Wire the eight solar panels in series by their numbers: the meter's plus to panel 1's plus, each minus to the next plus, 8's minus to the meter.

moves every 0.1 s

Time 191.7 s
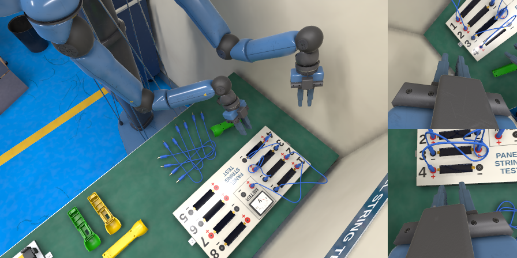C564 R554728356553573457439497421027e446709382 L599685364525589461408534517019e534680426

R452503483479475497500 L499511520513511479500
R454506486471476501500 L498510521513511481500
R457507489464478505500 L498510520513510483500
R462507492460479510500 L499510518513509484500
R466508494459481513500 L499509517514508485500
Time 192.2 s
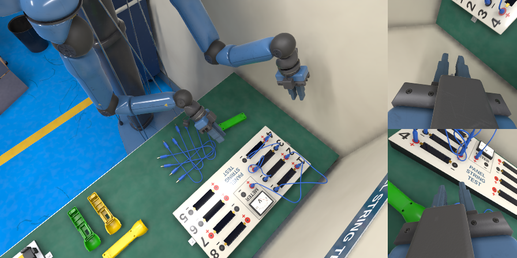C564 R529731350570551450480446418027e409714382 L599690375550583475431556545019e523692431

R470508493460484517500 L498508517515508486500
R473509492462486519500 L497508517515508487500
R479508493469490517500 L498507515513507490500
R485506494478494514500 L498505511510506493500
R492503496488497508500 L499503506506503496500
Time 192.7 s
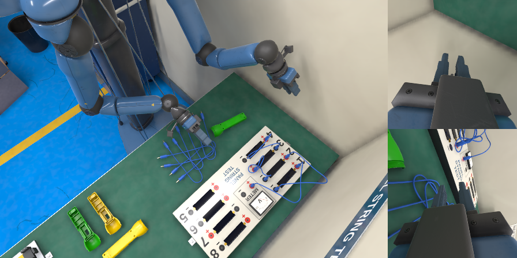C564 R516735346569538438519408465027e395712381 L597694383565575486451555568019e514699435

hold
hold
hold
R500499500 L500499500
R500496500e500496500 L500496501e500496500
